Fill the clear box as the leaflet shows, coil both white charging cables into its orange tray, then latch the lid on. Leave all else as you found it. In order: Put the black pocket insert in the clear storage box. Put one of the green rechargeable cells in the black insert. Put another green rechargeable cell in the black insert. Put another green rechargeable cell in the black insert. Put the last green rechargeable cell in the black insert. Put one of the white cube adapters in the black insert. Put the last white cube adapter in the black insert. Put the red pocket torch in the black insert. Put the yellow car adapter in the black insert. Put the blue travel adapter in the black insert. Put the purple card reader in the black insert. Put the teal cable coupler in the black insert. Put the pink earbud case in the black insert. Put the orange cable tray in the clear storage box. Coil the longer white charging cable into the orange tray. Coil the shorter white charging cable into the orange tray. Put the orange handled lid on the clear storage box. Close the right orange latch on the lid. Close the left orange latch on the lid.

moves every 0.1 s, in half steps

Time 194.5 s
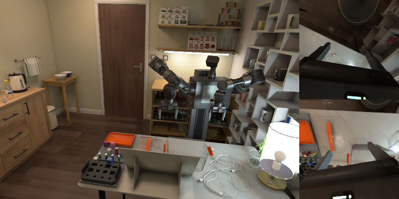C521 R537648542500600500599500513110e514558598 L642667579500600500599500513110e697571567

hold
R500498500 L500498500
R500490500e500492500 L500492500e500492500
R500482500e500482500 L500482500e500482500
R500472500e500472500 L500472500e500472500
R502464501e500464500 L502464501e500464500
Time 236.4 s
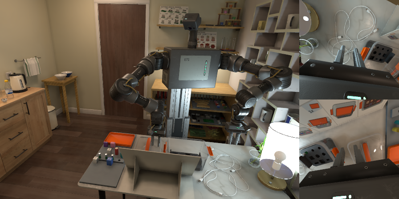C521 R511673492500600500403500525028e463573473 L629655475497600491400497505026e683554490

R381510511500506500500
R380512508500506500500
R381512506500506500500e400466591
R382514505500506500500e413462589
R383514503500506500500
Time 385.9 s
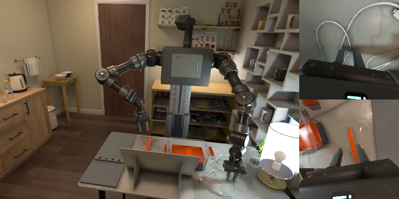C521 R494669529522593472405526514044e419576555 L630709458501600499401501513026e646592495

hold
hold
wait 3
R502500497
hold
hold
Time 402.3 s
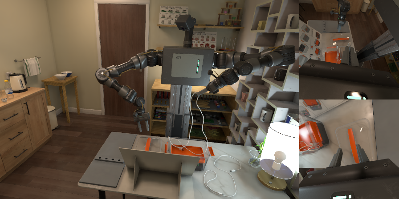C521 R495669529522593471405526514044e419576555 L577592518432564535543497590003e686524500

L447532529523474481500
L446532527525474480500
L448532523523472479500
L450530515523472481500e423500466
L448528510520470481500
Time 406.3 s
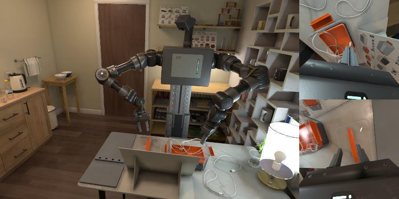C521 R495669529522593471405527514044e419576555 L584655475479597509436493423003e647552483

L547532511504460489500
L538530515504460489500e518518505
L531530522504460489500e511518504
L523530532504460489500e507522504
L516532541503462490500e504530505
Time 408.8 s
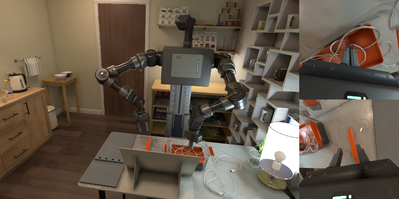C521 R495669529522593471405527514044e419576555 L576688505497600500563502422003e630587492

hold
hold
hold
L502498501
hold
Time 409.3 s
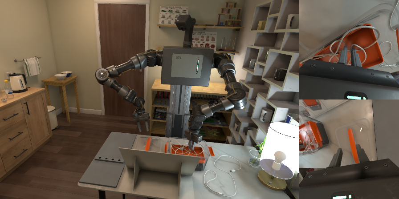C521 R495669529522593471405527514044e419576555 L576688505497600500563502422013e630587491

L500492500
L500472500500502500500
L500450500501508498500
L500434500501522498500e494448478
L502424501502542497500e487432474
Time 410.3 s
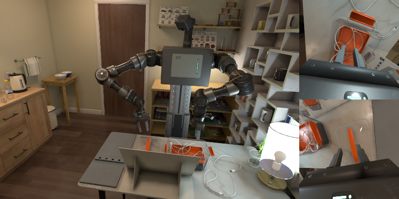C521 R494669529522593471405527514044e419576555 L584661499505600498488499401026e631563483

L568486449497584494500e545456493
L570488445496586495500e555458497
L567488446494586494500e558460499
L567488446494586494500e563466503
L565488447493584496500e572468506
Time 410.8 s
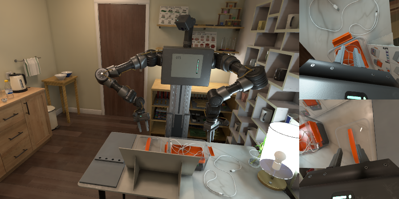C521 R495669529522593471405527514044e419576555 L601658486505599490424498435026e644553483

L566488445494586499500e582474514
L565488447493586501500e599492524
L565488447492584502500
L559488453492578502500
L546490464495562502500
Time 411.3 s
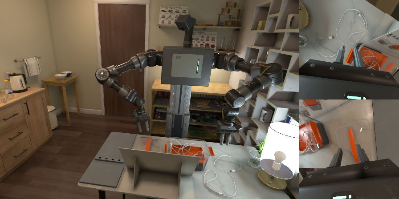C521 R495669529522593471405526514044e419576555 L617655473495599484400495501026e668549488

L527494476496542500500e546502519
L512498486497520501500e529512514
Le512510507
L500500500500502500500
hold
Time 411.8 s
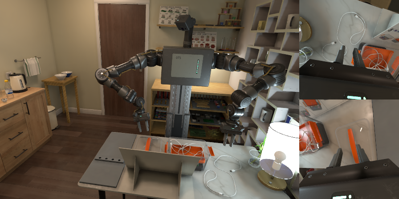C521 R495669529522593471405527514044e419576555 L619655470492598483401495515026e674550491

hold
hold
L489500507503490499494
L477502517503480499500
L462504527504470498500
L454506532505464498500
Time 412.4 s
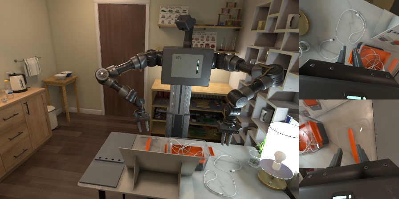C521 R495669529522593471405526514044e419576555 L615655473495599484400495503020e669551489

L450508536505460498500
L449508538507458499500
L449508538507460499500
L450506536507460499500
L450508536507460499500
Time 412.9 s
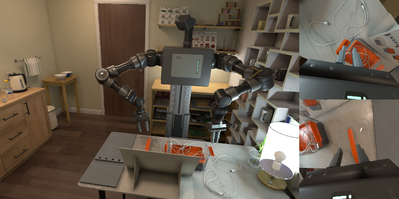C521 R495669529522593471405527514044e419576555 L603657482500599489405497468020e654556485

L447506537506458501500
L447506537506460501500
L449508538506460501500
L448508535506460501500
L450508536507460504500
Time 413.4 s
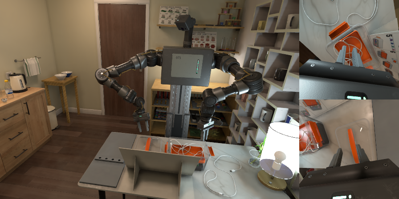C521 R495669529522593471405527514044e419576555 L589659492502600495423499436020e640561483

L448510535507460504500
L452516532505464503500
L463544525503474502500e466538508
L478572515501484503500e476554514
L492592507e487566518
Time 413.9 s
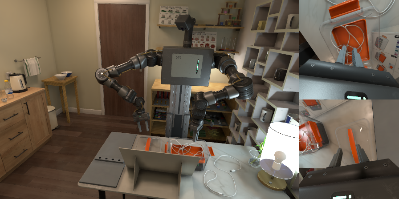C521 R494669529522593471405527514044e419576555 L579668499501600500443500418020e631570485

L499596502e493568521
L503588499500500500500e494560522
L503574499e495548520
L502554501e494534515
L500536500
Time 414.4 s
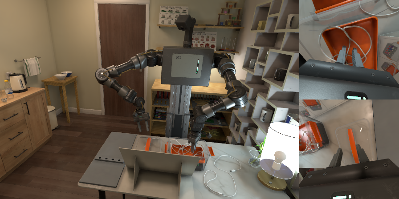C521 R495669529522593471405527514044e419576555 L579688499501600500443501418020e629584490

L500528500
L500524500
L500516500
L500506500
hold
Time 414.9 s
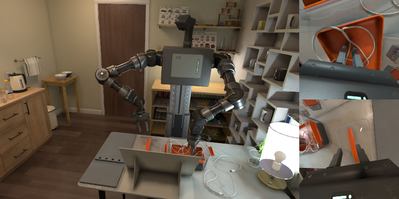C521 R495669529522593471405527514044e419576555 L579693499500600500443500418020e628588492

hold
hold
hold
hold
L500500500500500500480
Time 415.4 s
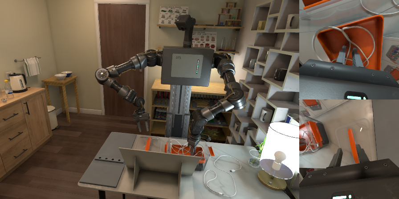C521 R495669529522593471405527514044e419576555 L579693499500600500443500418020e628588492

hold
hold
hold
hold
hold
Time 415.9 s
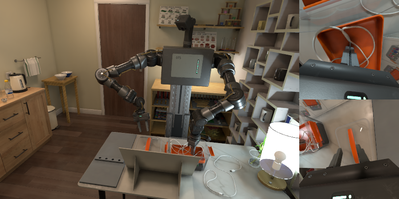C521 R495669529522593471405527514044e419576555 L579693499500600500443500418003e628588492

hold
L498490492500498500500
L495482484
L494480478500494500500
L496488479500490500500
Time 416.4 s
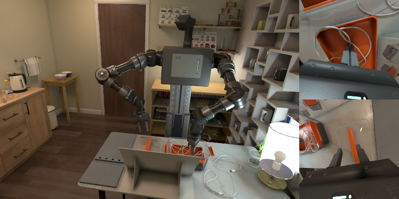C521 R495669529522593471405527514044e419576555 L578690496500600500445500416003e628586491

L496494482500488500500
L494498485500488500500
L496500486500486500500
L496500486500486500500
L496500486499486502500
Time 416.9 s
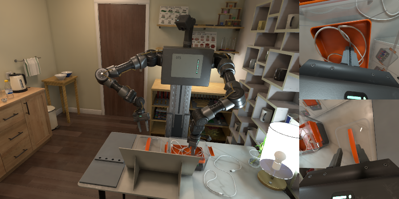C521 R495669529522593471405527514044e419576555 L577690492500600500455500411003e627585491

L496500486499488502500
L496500486500488500500
L496500486500488500500
L496504486500488500500
L497508489500492500500
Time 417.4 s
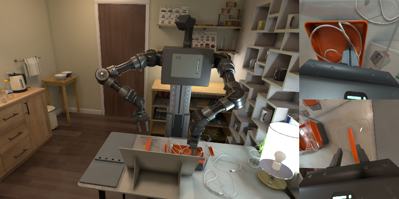C521 R495669529522593471405527514044e419576555 L576690489500600500465500406003e627586491

L498506492
L498502496
hold
L500500500
hold
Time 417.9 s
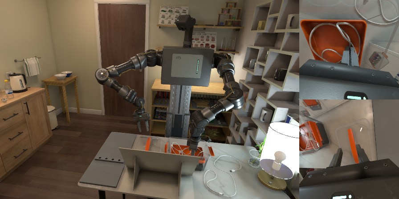C521 R495669529522593471405527514044e419576555 L575691488500600500466500406003e626587491

hold
L500500500500498500510
hold
hold
hold
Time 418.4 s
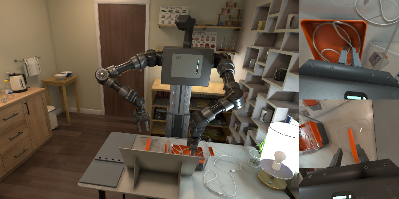C521 R495669529522593471405527514044e419576555 L575691488500600500467500405013e626587491

L500494500
L500474500500502500500
L500454500500504500500
L502438501498510499500e505454480
L503428499499518497500
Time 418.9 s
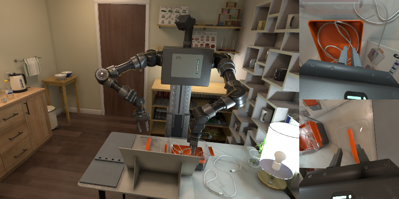C521 R495669529522593471405527514044e419576555 L575683488500600499464499407013e627581489

L505412498498530496500
L517404494496544495513
L544414483494558494500
L570434473494568494500
L593458465494574494500
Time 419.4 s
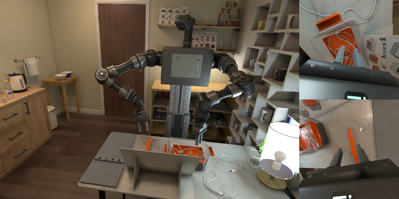C521 R494669529522593471405527514044e419576555 L583662485503600494429498429026e635563483

L600476462493574496500
L602482461492572498500e601460509
L601482460489572499500e606460516
L600482462490572501500e611462526
L590484466492566502500
